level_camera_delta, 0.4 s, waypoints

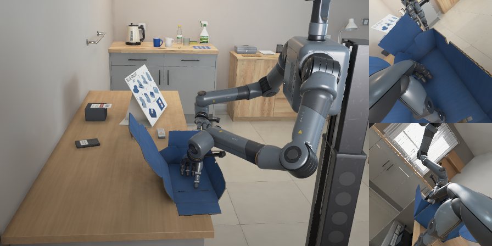R 103 650 1565, -12 79 -60, 9 -60 -80, 96, tips 17 -14 122, 29 102 125, 6 105 125, -18 108 121. L 51 701 1316, -6 100 0, 20 1 -98, 80, tips 18 3 123, 28 -92 124, 6 -94 125, -17 -94 121. Base. Camera 1519, 1 34 94, 100 -3 0

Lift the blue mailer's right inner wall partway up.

R503495493508499500499t500500500i501504499m500504499r500499501 L500515497500500499496t499496501i500499500m500501500r500500500 B500500500
